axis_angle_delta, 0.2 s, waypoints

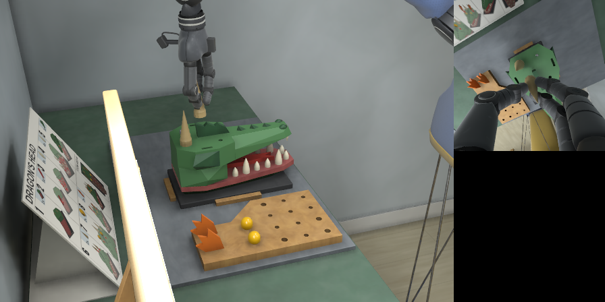R 790 -123 276, -3 -3 -100, -39 -92 4, 6, tips 0 -13 176, 15 19 178, -15 11 178. Base. Camera 870 1090 809, -10 -87 -49, -99 13 -3

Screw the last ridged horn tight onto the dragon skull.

position: 3.3 -2.7 -0.4; rotation: -0.11 -0.05 0.99 8.6; gripper: 0.0; thumb: 0.0 1.0 -0.4; index: 0.0 -0.9 -0.3; middle: 0.0 -0.8 -0.3
base: 0.0 0.0 0.0
